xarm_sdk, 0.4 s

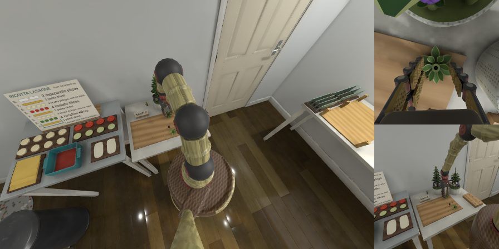R 518 -339 40, 0 0 -100, -34 -94 0, 47. Base. Camera 14 130 959, 27 -43 -86, -84 -54 0
arm.set_servo_cartesian([518.0, -338.8, 39.9, -179.8, -0.2, -20.1])
arm.set_gripper_position(305)
base.move(0.0, 0.0, 0.0)

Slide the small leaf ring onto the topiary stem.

arm.set_servo_cartesian([517.3, -339.3, 61.3, -179.8, -0.2, -20.1])
arm.set_gripper_position(292)
base.move(-0.1, -0.1, 0.0)
